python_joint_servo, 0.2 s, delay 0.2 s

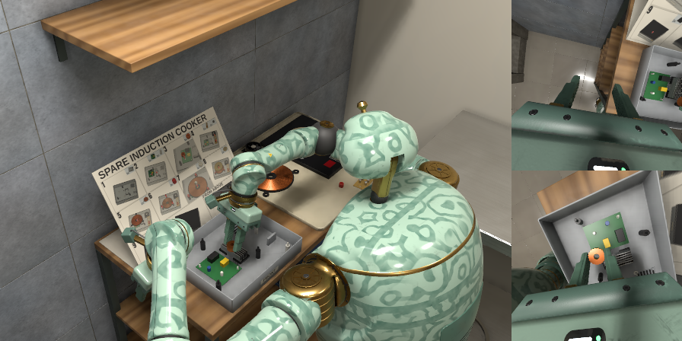R joints 106 -4 -81 91 -119 100 -22, 414 152 97, -1 27 -96, 100 -7 -3, 26. L joints 95 96 -56 134 -122 110 6, 401 403 153, 37 2 -93, 6 -100 0, 59. Torso joints 219. Base. Camera -297 812 1079, 55 -57 -61, -71 -70 1
right.servo_j([1.850, -0.073, -1.418, 1.580, -2.074, 1.744, -0.378])
right.gripper.move(0.026)
left.servo_j([1.652, 1.677, -0.985, 2.331, -2.136, 1.927, 0.098])
left.gripper.move(0.059)
torso.move(0.219)
base.move(0.000, 0.000, 0.000)

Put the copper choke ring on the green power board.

right.servo_j([1.741, -0.166, -1.469, 1.478, -2.137, 1.629, -0.490])
right.gripper.move(0.016)
left.servo_j([1.650, 1.680, -0.991, 2.331, -2.133, 1.917, 0.100])
torso.move(0.220)
